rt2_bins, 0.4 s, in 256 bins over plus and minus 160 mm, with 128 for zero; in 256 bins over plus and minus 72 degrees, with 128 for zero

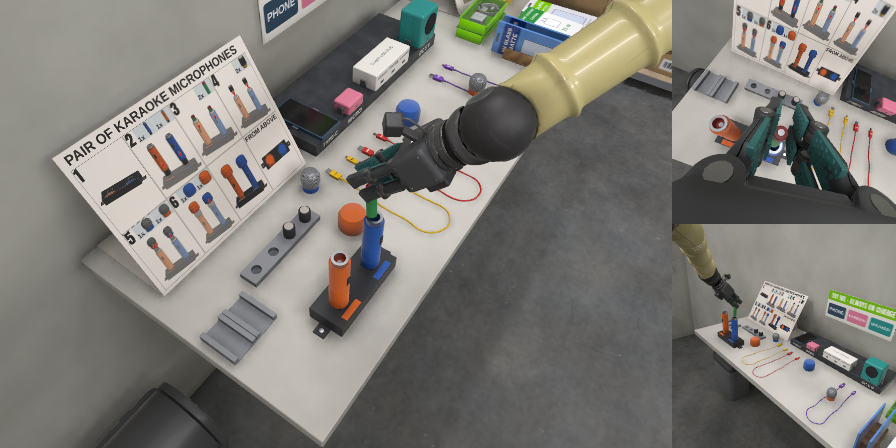R 783 42 248, 63 24 -74, 35 -94 -1, 17. Base. Camera 426 440 815, 45 -42 -79, -67 -74 1

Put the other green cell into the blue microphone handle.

0 126 126 120 128 129 128 255 128 128 128
